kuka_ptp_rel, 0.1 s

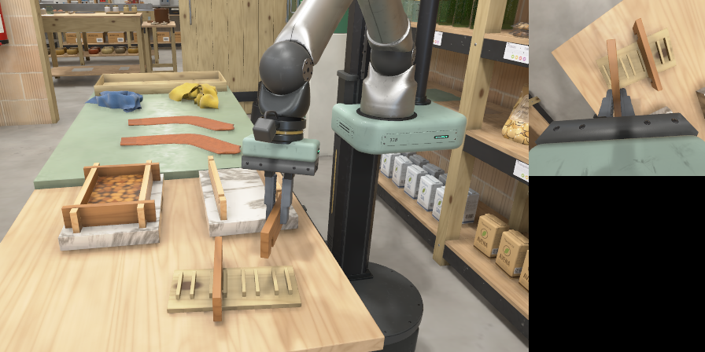R joints 40 51 -2 71 5 49 -18, 559 -436 116, 14 -7 -99, -43 -90 0, 11. Torso joints 495. Camera 1165 -585 443, -90 19 -39, 20 98 1

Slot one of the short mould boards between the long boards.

PTP_REL {A1 -0.87, A2 -2.08, A3 -2.06, A4 2.82, A5 0.53, A6 -0.61, A7 4.93}
GRIP(0.0)
